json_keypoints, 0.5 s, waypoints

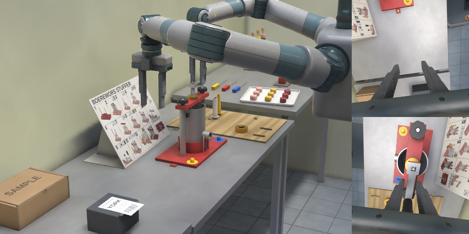R 624 -63 279, 0 -1 -100, 100 -3 0, 29. L 598 370 313, 0 0 -100, -100 3 0, 57. Camera -261 1982 884, 41 -85 -32, -90 -43 0
{"right": {"points": [623.3, -61.7, 398.5, 599.0, -61.9, 278.4, 648.3, -63.5, 278.6]}, "left": {"points": [597.8, 370.9, 433.4, 559.8, 371.5, 313.3, 636.5, 369.4, 313.5]}}

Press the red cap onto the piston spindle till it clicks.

{"right": {"points": [627.0, -69.5, 477.1, 606.2, -78.9, 356.8, 655.4, -75.8, 358.1]}, "left": {"points": [597.7, 371.0, 433.5, 559.8, 371.7, 313.4, 636.4, 369.6, 313.6]}}
